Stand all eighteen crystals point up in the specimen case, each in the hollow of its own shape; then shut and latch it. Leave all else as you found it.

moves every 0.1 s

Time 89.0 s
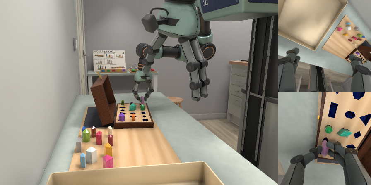C512 R502566521496599513405500468009t500486645i512512646m488512646e579506540 L514517363496597526436478573126t500575645i512426647m488426647e588490328

hold
hold
R501503500500502502500
R500507499500503503500
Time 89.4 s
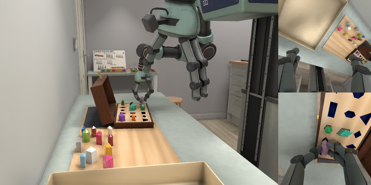C512 R502567521495599513405499470009t500486645i512512646m488512646e580506540 L514517363496597526436478573126t500575645i512426647m488426647e588490328

R501509499500502503500
R501508500
R501509501
R500508500
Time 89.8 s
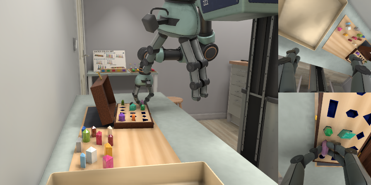C512 R502571521493599513404497471009t500486645i512512646m488512646e581507537 L514517363496597526436478573126t500575645i512426647m488426647e588490328

R501505500
hold
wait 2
Rt500504499i500496499m500496499
R500500500t500499500i500499500m500499500
